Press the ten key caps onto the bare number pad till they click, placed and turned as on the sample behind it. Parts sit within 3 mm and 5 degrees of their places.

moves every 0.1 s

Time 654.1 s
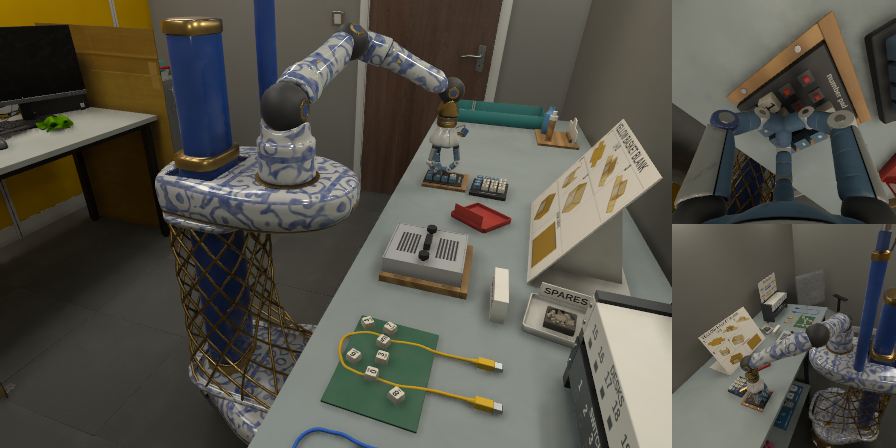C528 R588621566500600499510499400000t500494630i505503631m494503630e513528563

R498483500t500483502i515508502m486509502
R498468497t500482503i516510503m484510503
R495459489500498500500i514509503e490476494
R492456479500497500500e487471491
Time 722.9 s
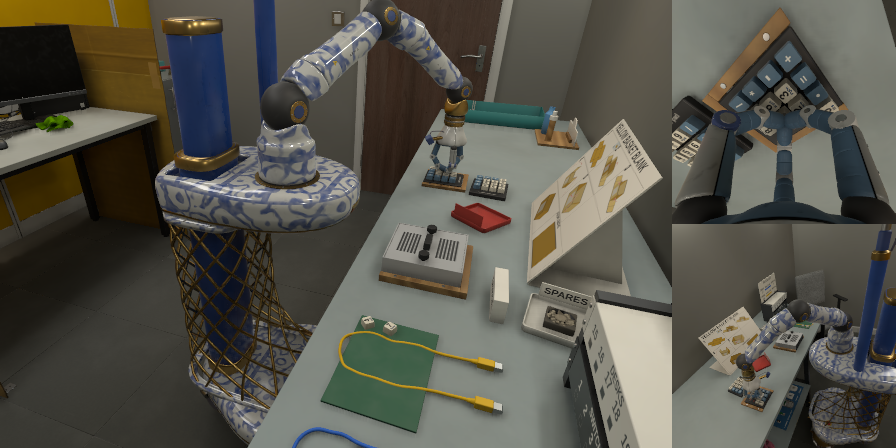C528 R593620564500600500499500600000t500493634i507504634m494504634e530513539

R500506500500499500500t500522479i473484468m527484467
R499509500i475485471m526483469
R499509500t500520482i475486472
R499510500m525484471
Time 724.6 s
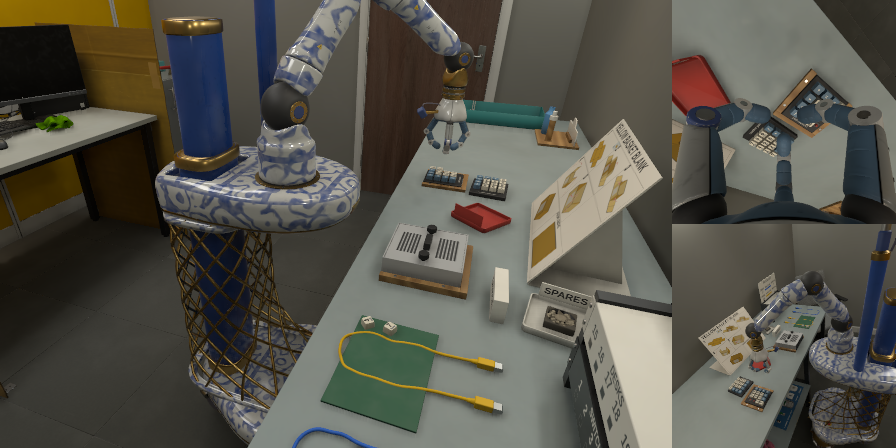C528 R582595537501600501521499598033t500475633i521512633m479512633e515488523

R474500440499514501500e483483479
R474500440499514501500e484485477
R474500440499515501500e486487476
R474500440499515500500e487488477
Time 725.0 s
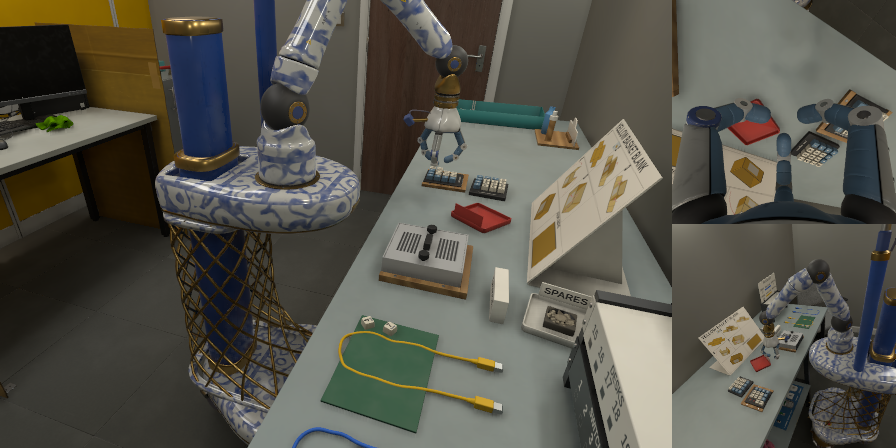C528 R570595511500600501542499591033t500475633i521512633m479512633e507481512

R474500440499514500500e488490478
R474500440499514501500
R474501440499515501500
R474501440499515501500
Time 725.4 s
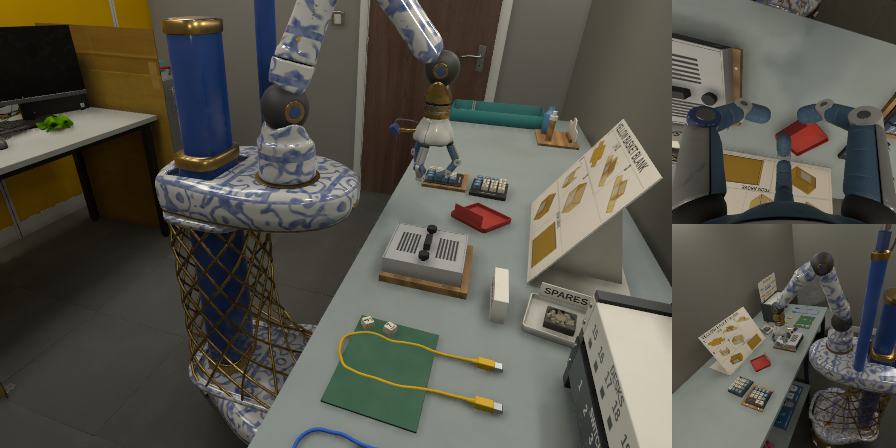C528 R561595488501600501559499581033t500475633i521512633m479512633e502477502

R474500441499514501500
R474500440499514501500
R475501440499514500500
R474501440499515500500e509503487
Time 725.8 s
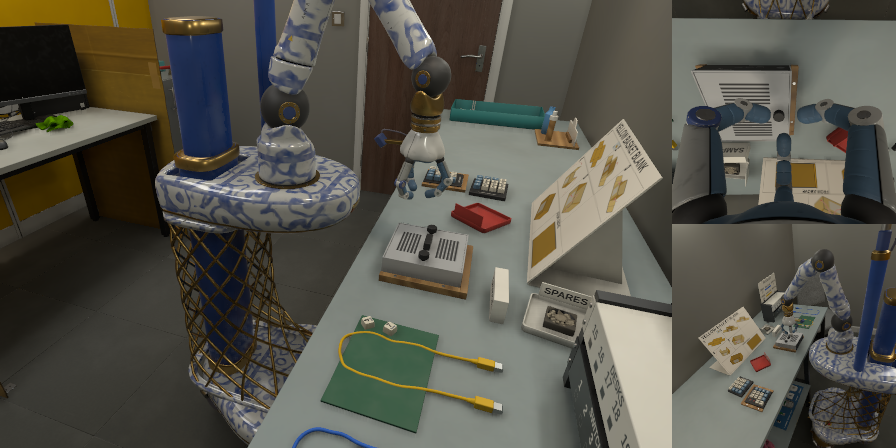C528 R548595459501600501576499565033t500475633i521512633m479512633e501476493

R474501440499515501500e514506487
R475500440499514501500e516508482
R474501439499514501500e518509478
R474505439499514500500e522512473
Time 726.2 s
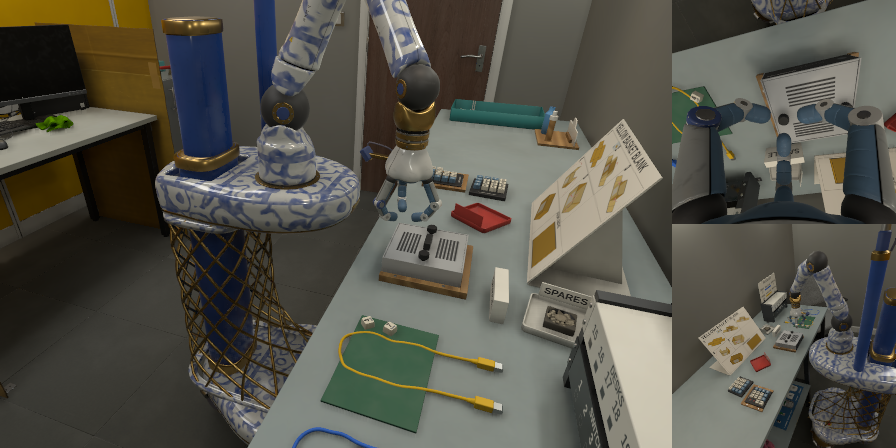C528 R537596432500600501589499546033t500475633i521512633m479512633e508479486

R474511440499515500500
R474520441499515501500
R475529443499514501500
R478537449498512500500
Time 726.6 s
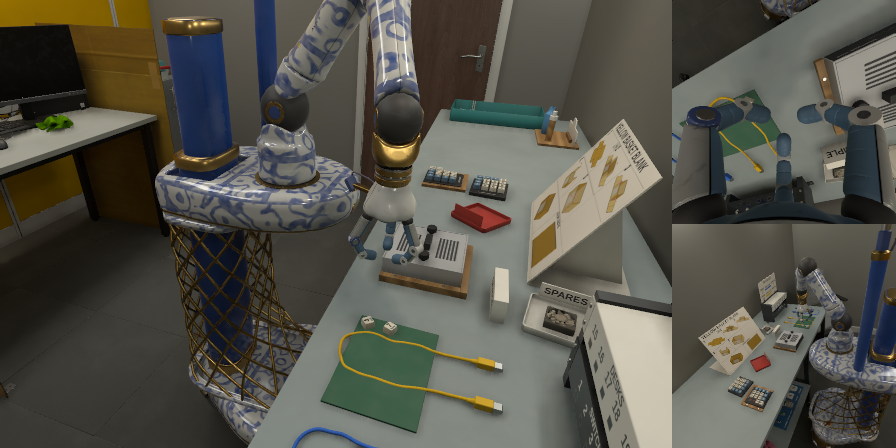C528 R526604406500600502597500525033t500475633i521512633m479512633e519489467

R481541459498510500500e515533456
R487538472499507500500e512530466
R493531483499504500500
R497521492
